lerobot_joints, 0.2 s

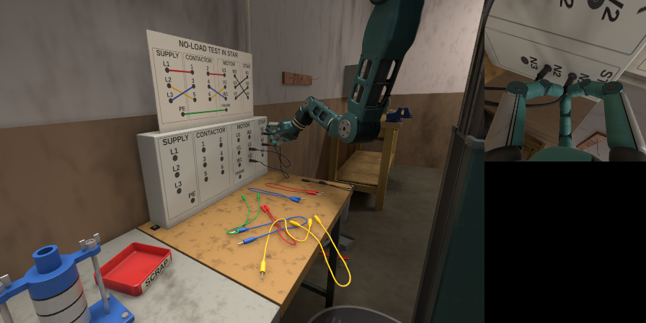R joints 43 9 100 26 -81 -16, 539 -267 213, 94 -24 -25, 16 -33 93, 9, tips 0 -12 137, 11 6 136, -11 7 136. Torso joints 743. Base. Camera 45 667 381, 55 -79 -27, -82 -57 -4
{"j1.pos": 42.6, "j2.pos": 8.8, "j3.pos": 100.1, "j4.pos": 26.0, "j5.pos": -81.3, "j6.pos": -16.3, "grip.pos": 6, "thumb_x.pos": 0.0, "thumb_y.pos": -12.5, "thumb_z.pos": 136.6, "index_x.pos": 10.8, "index_y.pos": 6.2, "index_z.pos": 136.3, "middle_x.pos": -11.4, "middle_y.pos": 6.6, "middle_z.pos": 136.5, "t1.pos": 742.8, "forward.pos": 0.0, "left.pos": 0.0, "turn_left.pos": 0.0}

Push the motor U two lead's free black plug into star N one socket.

{"j1.pos": 42.5, "j2.pos": 8.7, "j3.pos": 100.3, "j4.pos": 25.9, "j5.pos": -81.3, "j6.pos": -16.1, "grip.pos": 0, "thumb_x.pos": 0.0, "thumb_y.pos": -7.5, "thumb_z.pos": 136.6, "index_x.pos": 6.8, "index_y.pos": 4.2, "index_z.pos": 136.3, "middle_x.pos": -7.4, "middle_y.pos": 4.6, "middle_z.pos": 136.5, "t1.pos": 742.8, "forward.pos": 0.0, "left.pos": 0.0, "turn_left.pos": 0.0}
